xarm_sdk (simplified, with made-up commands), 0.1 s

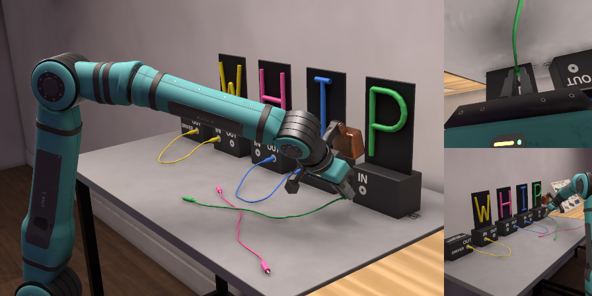R 754 -356 52, 62 17 -77, -27 96 0, 10. Camera 108 -1462 579, 29 91 -30, 94 -32 -6
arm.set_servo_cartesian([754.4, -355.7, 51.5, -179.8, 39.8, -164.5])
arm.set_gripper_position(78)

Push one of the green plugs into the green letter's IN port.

arm.set_servo_cartesian([756.0, -355.4, 51.0, -179.9, 39.8, -164.0])
arm.set_gripper_position(2)
